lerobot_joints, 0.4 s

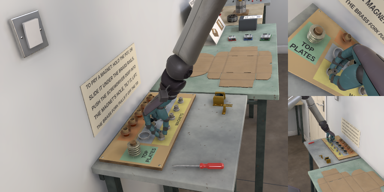R joints -8 61 -1 90 -61 1 63, 613 83 29, -15 -2 -99, 98 9 -15, 8, tips 15 35 124, 24 59 125, 6 59 125, -10 43 56, -22 42 51. Torso joints 788. Base. Camera 242 772 554, 46 -77 -44, -88 -44 -15
{"j1.pos": -8.0, "j2.pos": 61.3, "j3.pos": -0.8, "j4.pos": 89.9, "j5.pos": -60.8, "j6.pos": 1.2, "j7.pos": 63.1, "grip.pos": 9, "thumb_x.pos": 14.6, "thumb_y.pos": 35.5, "thumb_z.pos": 123.8, "index_x.pos": 23.6, "index_y.pos": 58.9, "index_z.pos": 125.3, "middle_x.pos": 6.1, "middle_y.pos": 58.7, "middle_z.pos": 124.8, "ring_x.pos": -9.7, "ring_y.pos": 43.3, "ring_z.pos": 55.8, "little_x.pos": -21.7, "little_y.pos": 42.0, "little_z.pos": 51.2, "t1.pos": 787.6, "forward.pos": 0.0, "left.pos": 0.0, "turn_left.pos": 0.0}

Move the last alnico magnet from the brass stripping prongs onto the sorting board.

{"j1.pos": 4.2, "j2.pos": 63.4, "j3.pos": 16.2, "j4.pos": 86.5, "j5.pos": -67.1, "j6.pos": 13.7, "j7.pos": 58.4, "grip.pos": 0, "thumb_x.pos": 15.6, "thumb_y.pos": 40.2, "thumb_z.pos": 122.5, "index_x.pos": 23.1, "index_y.pos": 55.9, "index_z.pos": 124.0, "middle_x.pos": 5.7, "middle_y.pos": 55.5, "middle_z.pos": 123.3, "ring_x.pos": -9.8, "ring_y.pos": 43.5, "ring_z.pos": 55.4, "little_x.pos": -21.4, "little_y.pos": 41.5, "little_z.pos": 51.2, "t1.pos": 787.2, "forward.pos": 0.2, "left.pos": 0.0, "turn_left.pos": 0.0}
